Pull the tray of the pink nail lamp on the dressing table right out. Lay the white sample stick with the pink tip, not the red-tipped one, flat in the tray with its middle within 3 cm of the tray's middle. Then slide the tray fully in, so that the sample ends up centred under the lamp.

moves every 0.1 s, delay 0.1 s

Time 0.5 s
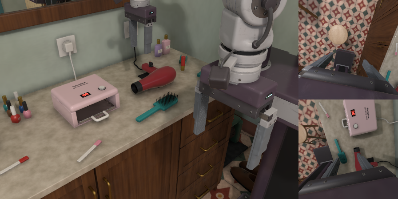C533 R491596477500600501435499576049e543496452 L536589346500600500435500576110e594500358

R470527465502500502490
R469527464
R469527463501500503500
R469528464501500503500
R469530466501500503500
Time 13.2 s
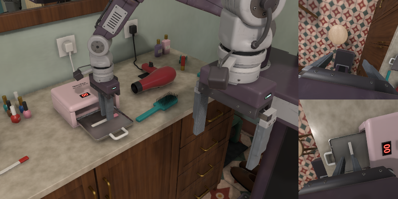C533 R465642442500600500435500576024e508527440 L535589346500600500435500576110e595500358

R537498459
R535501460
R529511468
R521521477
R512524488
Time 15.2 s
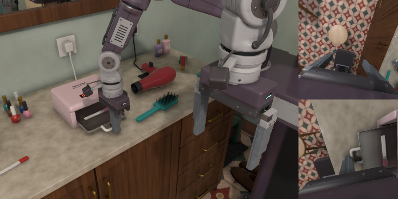C533 R470651436501600499435501576000e506531437 L535589346500600500435500576110e595500358

R480499525
R486499517
R492499511
R496499505
hold
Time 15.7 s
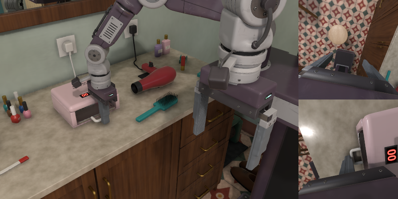C533 R461652447501600500435501576000e504537443 L535589346500600500435500576110e595500358

R504497496
R509493491
R512482487
R512473486
R510473489
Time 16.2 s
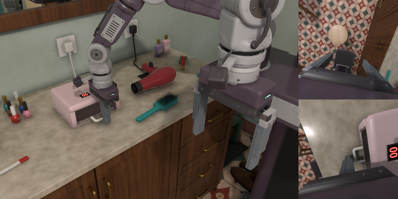C533 R463649445500600500435500576000e506532442 L535589346500600500435500576110e594500358

R507480494
R504490497
R502497499
hold
hold
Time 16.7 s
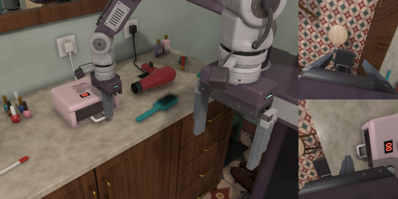C533 R466640442500600500435500576000e509525440 L535589346500600500435500576110e594500358

hold
R504492497500500500540
R506484494500500500540
R509474490500500500540
R513467487500500500540
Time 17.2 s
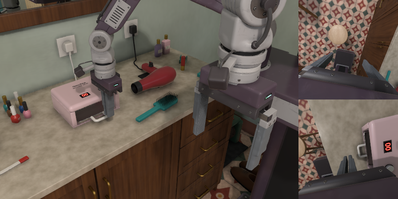C533 R466638440500600500435500576021e510523439 L535589346500600500435500576110e595500358

R514464486500500500540
R514465486500500500540
R511473489500500500530
R507482493
R504491497
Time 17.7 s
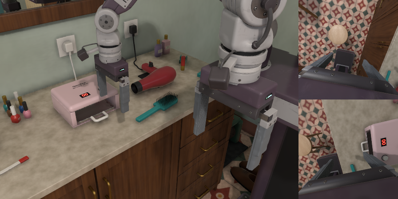C533 R472621434499600500435499576110e520510435 L536589346500600500435500576110e594500358

R502496499
hold
hold
hold
hold
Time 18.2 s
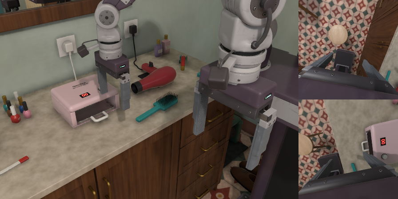C533 R473619433499600500435500576110e522509435 L535589346500600500435500576110e594500358

hold
hold
hold
hold
hold
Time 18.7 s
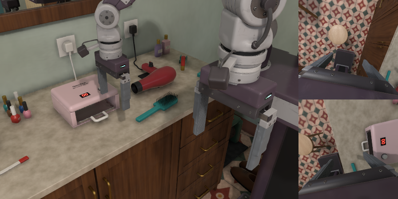C533 R473619433500600500435500576110e521509435 L535589346500600500435500576110e594500358

done
